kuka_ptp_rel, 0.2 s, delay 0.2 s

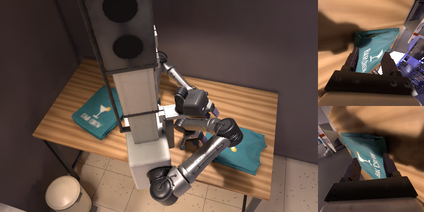R joints 109 -23 -115 117 84 -96 81, 294 83 87, 57 -37 -74, -61 41 -68, 58. L joints 70 78 -89 141 44 -47 -46, 407 253 90, 57 -37 -73, 61 -40 68, 58. Torso joints 332. Base. Camera 19 -656 1450, 5 61 -79, 98 -16 -6

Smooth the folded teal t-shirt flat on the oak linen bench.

R: PTP_REL {A1 -2.33, A2 0.04, A3 -1.56, A4 -0.77, A5 -1.98, A6 -0.24, A7 0.14}
L: PTP_REL {A1 -1.80, A2 -0.96, A3 -0.68, A4 -1.38, A5 -3.35, A6 1.38, A7 1.44}
SET_torso({t1 -0.8})
